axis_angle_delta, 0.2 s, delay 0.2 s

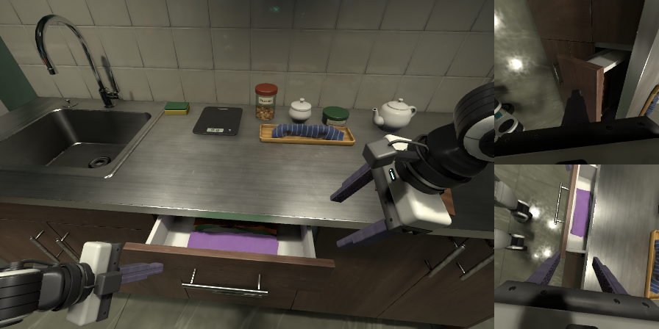R 423 -148 1015, 24 26 -94, 97 0 24, 80. L 382 247 830, 53 -37 -76, 82 0 58, 0. Base. Head 5 40. Camera 154 8 1361, 76 7 -64, 9 -100 0

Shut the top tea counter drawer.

right position: 0.0 0.0 0.0; rotation: 0.53 0.84 0.13 0.1
left position: 4.7 -0.1 -0.6; rotation: 0.35 -0.89 0.29 11.5; gripper: 0.1
base: 0.0 0.0 0.0
head: -0.1 0.0
